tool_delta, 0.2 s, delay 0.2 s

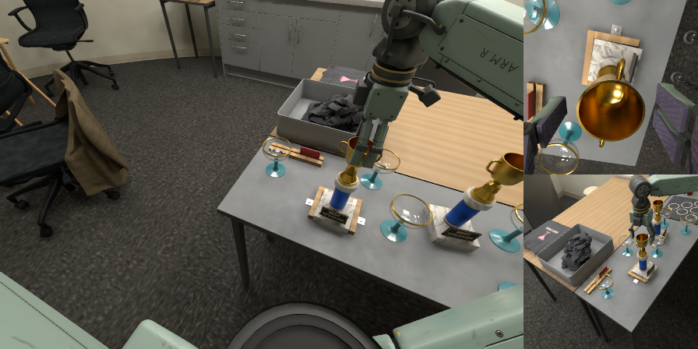R 214 325 379, 0 100 0, -26 0 -96, 83. Base. Camera 1338, 0 74 67, 100 0 0

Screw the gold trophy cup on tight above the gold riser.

R499504475500500500500 B500500500
